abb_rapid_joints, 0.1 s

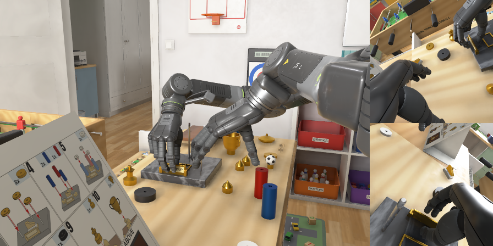R joints 66 39 -44 70 92 -78 -48, 590 -226 794, -7 10 -99, 38 92 7, 24, tips 14 25 125, 24 63 125, 6 64 125, -10 40 65, -22 39 59. L joints 99 20 -88 111 55 -80 86, 481 -45 879, -3 -14 -99, -98 18 0, 96, tips 15 12 123, 21 -106 124, 4 -106 125, -13 -107 122, -28 -104 102. Torso joints 189. Base. Camera 596 604 1125, -4 -97 -25, -100 5 0
T_ROB_R: MoveAbsJ [66.4,39.1,-44.4,69.7,92.4,-78.2,-48.5], vmax, fine, tool0;
T_ROB_R: g_MoveTo 23.5;
T_ROB_R: Set_thumb [14.3,24.9,125.1];
T_ROB_R: Set_index [23.7,62.9,125.0];
T_ROB_R: Set_middle [5.9,63.9,125.2];
T_ROB_R: Set_ring [-9.6,40.3,65.4];
T_ROB_R: Set_little [-21.8,39.5,58.8];
T_ROB_L: MoveAbsJ [98.8,20.5,-88.1,111.4,54.7,-79.5,86.4], vmax, fine, tool0;
T_ROB_L: g_MoveTo 96.0;
T_ROB_L: Set_thumb [15.1,12.0,123.1];
T_ROB_L: Set_index [21.1,-105.7,124.2];
T_ROB_L: Set_middle [4.0,-106.2,125.3];
T_ROB_L: Set_ring [-12.5,-106.9,121.6];
T_ROB_L: Set_little [-28.1,-104.4,102.2];
Set_torso [188.9];
Set_base [0.0,0.0,0.0];

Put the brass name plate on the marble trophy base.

T_ROB_R: MoveAbsJ [69.2,39.1,-43.8,71.7,92.1,-80.0,-44.3], vmax, fine, tool0;
T_ROB_R: g_MoveTo 20.5;
T_ROB_R: Set_thumb [15.3,28.9,124.1];
T_ROB_R: Set_index [23.6,63.0,125.0];
T_ROB_R: Set_middle [5.9,64.4,125.9];
T_ROB_R: Set_ring [-9.6,40.3,65.7];
T_ROB_R: Set_little [-20.8,39.5,59.8];
T_ROB_L: MoveAbsJ [98.8,20.5,-88.1,111.5,54.7,-79.5,86.4], vmax, fine, tool0;
Set_base [0.0,-0.1,0.0];
